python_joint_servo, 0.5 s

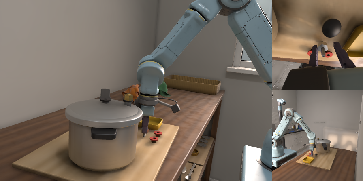R joints -7 31 14 115 -23 40 -6, 492 140 44, 1 0 -100, 43 -90 0, 40. Torso joints 488. Camera 220 852 335, 40 -89 -21, -90 -42 8
arm.servo_j([-0.129, 0.537, 0.243, 2.013, -0.404, 0.702, -0.109])
arm.gripper.move(0.040)
torso.move(0.488)

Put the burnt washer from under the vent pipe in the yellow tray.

arm.servo_j([-0.115, 0.469, 0.266, 1.985, -0.402, 0.813, -0.165])
